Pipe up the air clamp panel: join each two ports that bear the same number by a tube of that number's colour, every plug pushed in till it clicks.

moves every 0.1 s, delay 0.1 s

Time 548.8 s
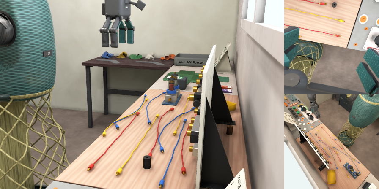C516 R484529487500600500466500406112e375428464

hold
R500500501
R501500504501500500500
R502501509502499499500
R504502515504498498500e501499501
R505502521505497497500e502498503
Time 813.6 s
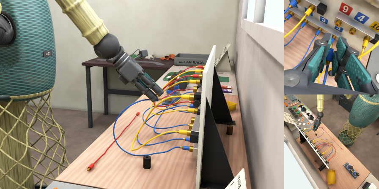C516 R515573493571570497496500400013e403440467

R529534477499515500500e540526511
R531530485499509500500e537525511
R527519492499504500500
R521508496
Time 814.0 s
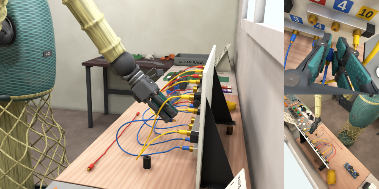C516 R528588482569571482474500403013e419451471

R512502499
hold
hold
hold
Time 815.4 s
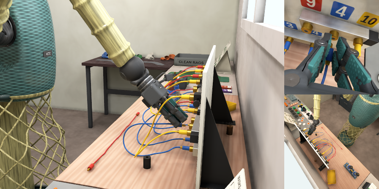C516 R534589480569570480473500404013e424453474

R505499499
R507499499
R507500498
R507500498
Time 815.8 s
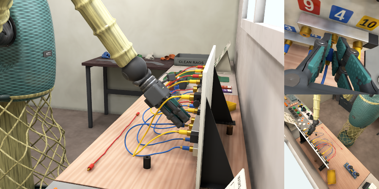C516 R536589480569570480473500404013e425454475

R507499499
R510499498
R513500497
R514500497
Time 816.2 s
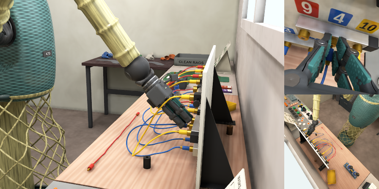C516 R538589479568571480472500404013e427454477

R516499496
R519500495
hold
R517500497
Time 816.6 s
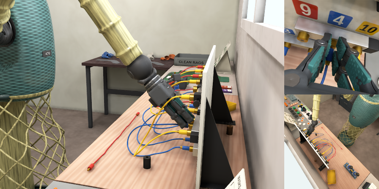C516 R540589479566572481472500404013e429453480

hold
R515500496
R514500497
R510500498
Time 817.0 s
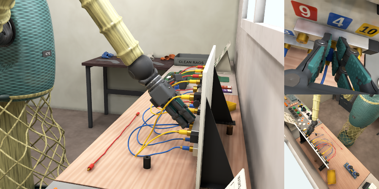C516 R540589479567572481472500404013e430453481

R505500500
R502500501
R499500501
R499500502
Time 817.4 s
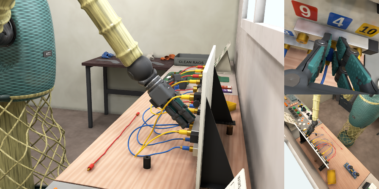C516 R540589479568571480472499404013e428453479

hold
hold
hold
R499500502501500500513
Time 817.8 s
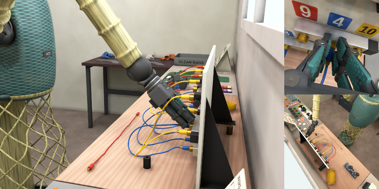C516 R540589479569570480472500404013e428454477

hold
R499500501500500500500
hold
R496496502
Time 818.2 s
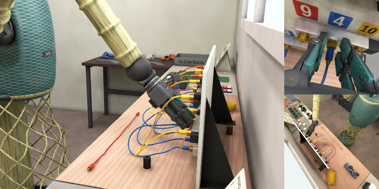C516 R540589479569570480472500404026e428454477

R488488505e488489497
R479478508500501500500
R472472513500504500500
R470470517500509500500
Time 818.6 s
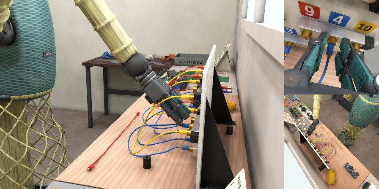C516 R536586480569570480472500404026e423449477

R471472519500514501500
R471474519500517501500e495463544
R470476519500518501500
R467479517500519501500
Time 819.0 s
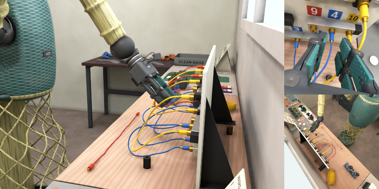C516 R522572488564570467454500411026e418433490

R463484514500519500500
R461489512500519500500e493480531
R459495507500519501500
R457500503500518501500
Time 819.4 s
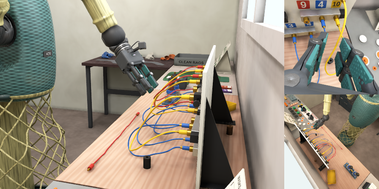C516 R506564495553570452432501427026e414422506

R457504502500518501500
R458507501500519501500
R459510499500519501500
R460515498500519501500
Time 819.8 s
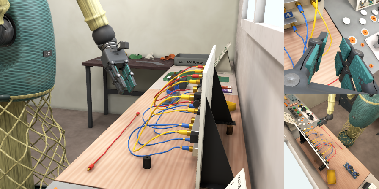C516 R487566496537570440415501448026e413418514

R462520496500519501500
R467525495500519500500
R472531495500518500500
R478536494500518501500
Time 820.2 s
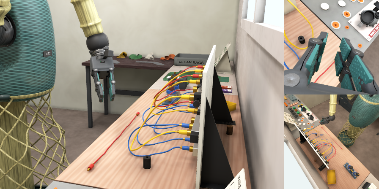C516 R470574494519571432404501474026e419421516

R485539493500519501500
R490541493500519500500
R494541493500518500500
R497541493500517500500
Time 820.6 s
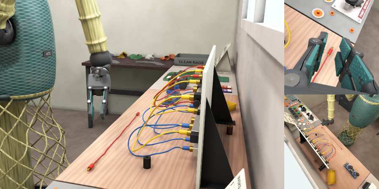C516 R463591491499571429400500502026e433435514

R499541493500515500500
R499537494500512500500
R499529495
R499518497501501500500
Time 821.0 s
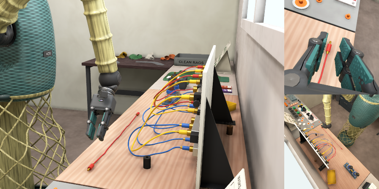C516 R462609488482570431403500525026e445452509

R499507499
R499501500500500500500
hold
hold
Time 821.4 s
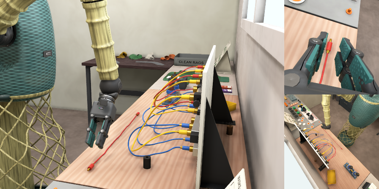C516 R462614487481571432403500526026e448457508

R497509490
R494520479
R494527478
R495528483
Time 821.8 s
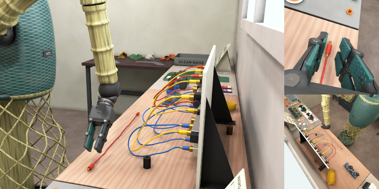C516 R461618483481570432403500526026e449460505

R497522491500500499500
R499515498
R499508501
hold
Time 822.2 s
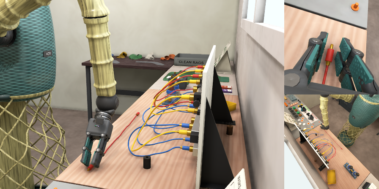C516 R459628478482571432404500526026e452469502

R500501500500500500474
hold
hold
hold
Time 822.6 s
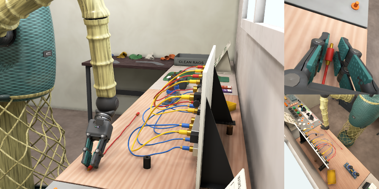C516 R459628478481571432404500526020e452470503

hold
hold
R500488500
R501473499500499500500
R501460499500495500500
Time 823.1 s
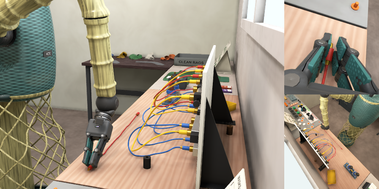C516 R459627478482571432403500526013e452468503

R501452499500491500500
R502449498500487500500
R502450497500483500500
R502450497500482500500
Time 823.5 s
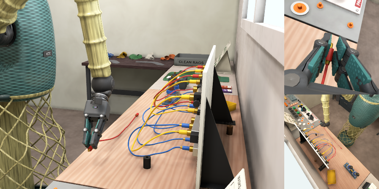C516 R460607477491571430401501513013e441449504

R503450498499482500500
R507451501499482500500
R512453505500482501500
R519458512500482501500
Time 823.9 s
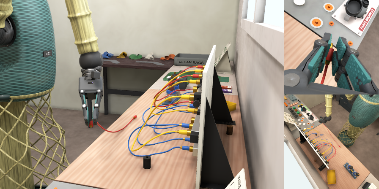C516 R461588476509571430401501488013e423428508

R527466519499481500500
R533477525499481499500
R537487529500482500500
R539495531501482500500
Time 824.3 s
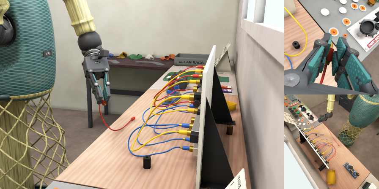C516 R471571483528571435408500461013e412417514

R540499531500481499500
R541503528500481499500
R543506525501481500500
R544510518501481500500
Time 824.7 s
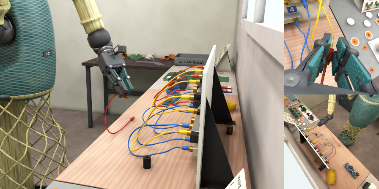C516 R490569497547570446425500434013e415419517

R546514511501481499500e516522474
R546518501501481499500e516528463
R544522492500481499500e515532457
R542525488500481499500e513536453
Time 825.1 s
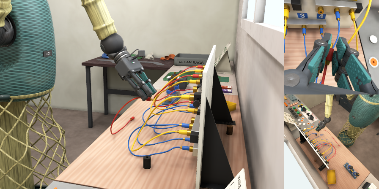C516 R510574503559571462446500416013e422427509

R541526487501482499500e512538454
R538526488501486499500e513538462
R534525489500490500500e514535472
R527516491500495500500e512524486
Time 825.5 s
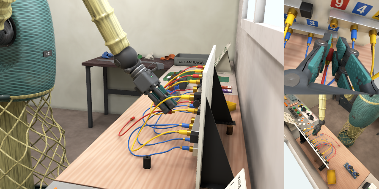C516 R528585498567571479470500405013e429442493

R519506492e508512497
R509501496e504505500
R503500499e501502500
Re500500500
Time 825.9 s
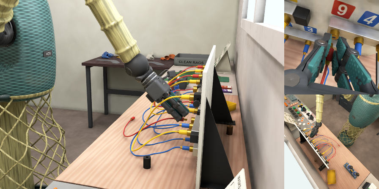C516 R537589495568571482474500403013e433449490

hold
hold
R501500499
R503500499
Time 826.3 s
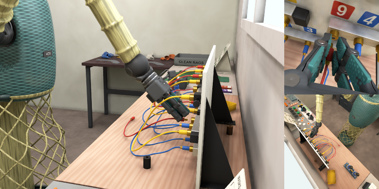C516 R538589495568571482474500403013e433449490

R504500499500499500500
R504500498
R504500498500500499500
R506500499
